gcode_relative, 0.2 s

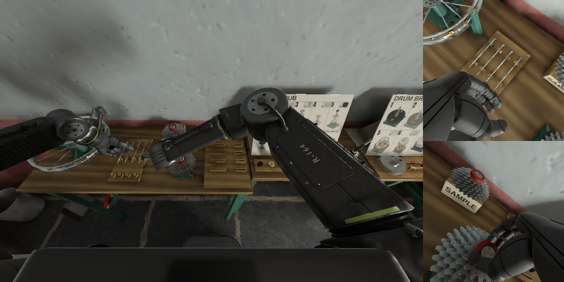R 443 136 954, 1 0 -100, 98 -21 1, 30, tips 33 23 101, 20 64 105, 4 66 105, -8 36 47, -18 35 43. L 444 327 1022, 7 -70 -71, -28 -70 66, 18, tips 12 -24 105, 20 -54 105, 5 -55 105, -8 -34 56, -18 -32 50. Base. Head 0 52. Camera 129 4 1477, 61 0 -79, 0 -100 0

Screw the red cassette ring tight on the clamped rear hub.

T1 G91 G1 X0.1 Y0.4 Z-0.1 A0.0 B0.0 C0.0 S55.1
T1 M100 (thumb) -8.8 -15.6 1.9
T1 M100 (index) 0.1 9.8 0.3
T1 M100 (middle) 0.4 7.4 0.8
T1 M100 (ring) 0.1 -1.7 4.2
T1 M100 (little) -0.3 -1.0 2.9
T2 G91 G1 X0.1 Y0.4 Z-0.2
